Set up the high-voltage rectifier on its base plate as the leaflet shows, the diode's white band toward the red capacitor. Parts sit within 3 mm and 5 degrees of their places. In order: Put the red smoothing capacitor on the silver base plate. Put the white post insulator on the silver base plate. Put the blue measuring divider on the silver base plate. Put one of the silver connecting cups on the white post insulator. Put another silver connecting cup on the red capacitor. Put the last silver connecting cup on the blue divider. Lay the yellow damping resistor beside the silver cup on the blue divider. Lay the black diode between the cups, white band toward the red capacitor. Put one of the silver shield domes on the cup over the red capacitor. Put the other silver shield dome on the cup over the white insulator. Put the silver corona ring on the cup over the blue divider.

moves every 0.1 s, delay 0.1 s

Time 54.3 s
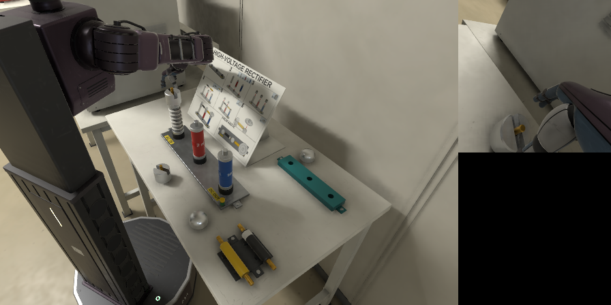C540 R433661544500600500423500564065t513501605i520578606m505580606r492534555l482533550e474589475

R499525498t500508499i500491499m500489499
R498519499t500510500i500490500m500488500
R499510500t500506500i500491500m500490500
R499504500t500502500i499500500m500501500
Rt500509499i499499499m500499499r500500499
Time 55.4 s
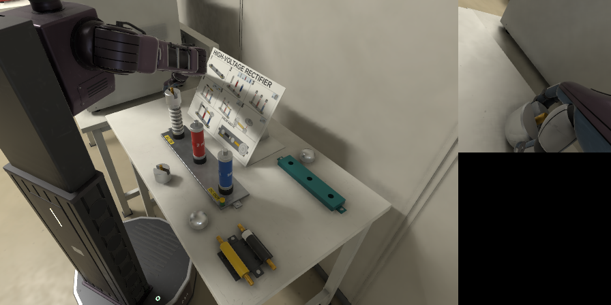C540 R433669544500600500423500564048t512509604i520570605m505569605r492534552l483534547e470595475

R498482501500501500500r500500498l500500498
R497467504501503500500e514475505
R494456509500504500500r500500498l500500498e510467509
R492449514500504500500e505464511
R490447517500505500500e500465512
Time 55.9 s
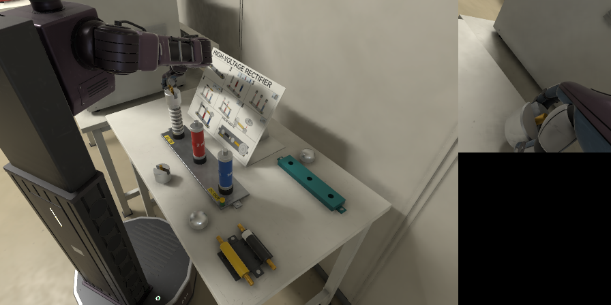C540 R431653547500600500426500567048t513509604i520569605m505569605r492534549l482534544e474583477

R491447518500505500500r500501499l500501499e497466511
R493447518500505500500e495468510
R495448519500505500500e493470508
R495450519500504500500e489473509
R494456518500504500500r499501499
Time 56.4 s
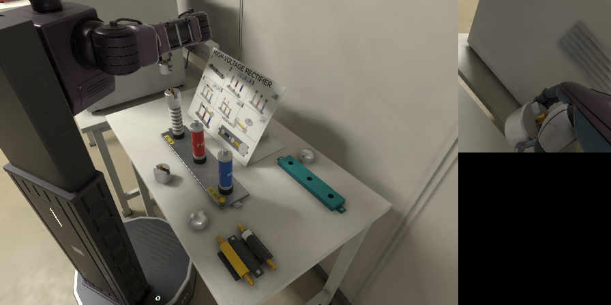C540 R429630556500600500432500573048t513509604i520569605m505569605r492535548l482535543e471567482

R495468515
R496480510
R498491504
hold
hold
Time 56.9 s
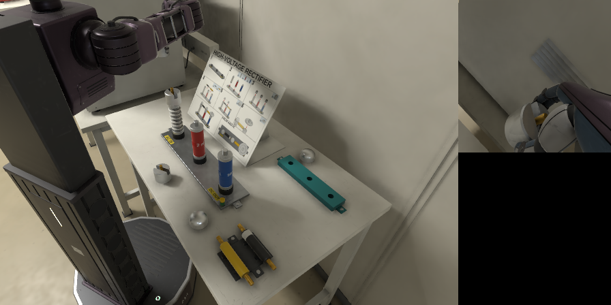C540 R427618562500600500434500575048t513509604i520569605m505569605r491535547l482535543e467564484

hold
B497499494
B491496484
B484493471
B478491460
B472489450
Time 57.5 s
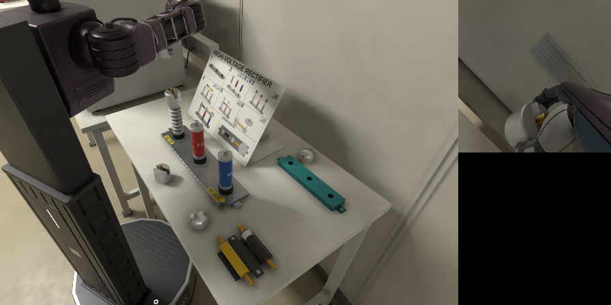C540 R438619552500600500440500580048t513509604i520569605m505569605r491535547l482535543e472563472

B467488441
B463487433
B460486427
B457484422
B456484421
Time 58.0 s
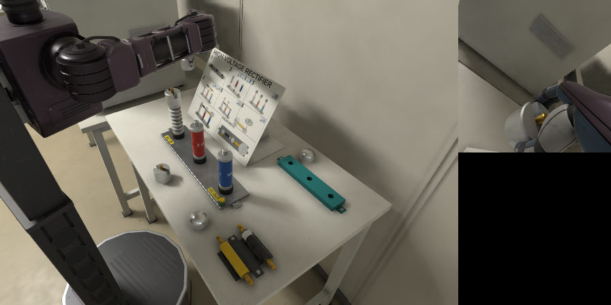C540 R467619516500600500462500592048t513509604i520569605m505569605r491535547l482535543e480563429

B456484421
B457485423
B458485424
B461486430
B465487438
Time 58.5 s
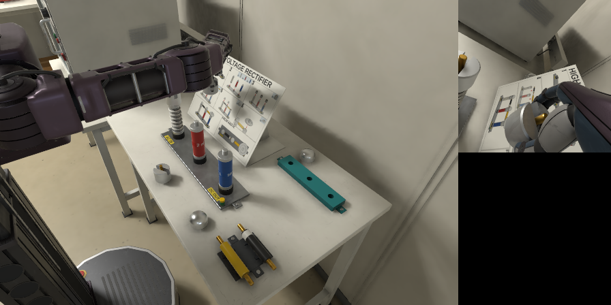C540 R485618472500600500486500599048t513509604i520569605m505569605r491535547l482535543e475564381

B470489445
B476491455
B481492466
B487494478
B495498490
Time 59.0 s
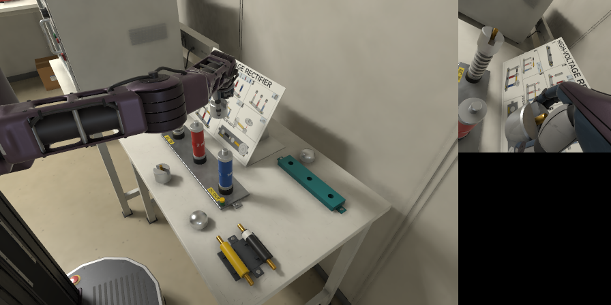C540 R491618440500600500503500600048t513509604i520569605m505569605r491535547l482535543e467564356

hold
hold
hold
hold
hold
